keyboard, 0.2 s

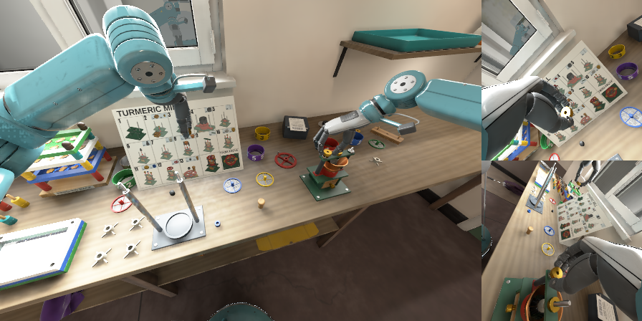R 282 345 390, 0 100 -1, -97 1 26, 24, tips 15 26 125, 24 64 126, 6 65 125. L -146 242 360, 0 100 1, 26 1 -97, 19, tips 15 -28 125, 24 -61 125, 6 -62 126. Base. Head 0 45. Camera 524, 0 71 71, 100 0 0

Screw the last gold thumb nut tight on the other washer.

R> z13 thumb 0 -4 0 index 0 7 0 middle 0 7 0 L> x15
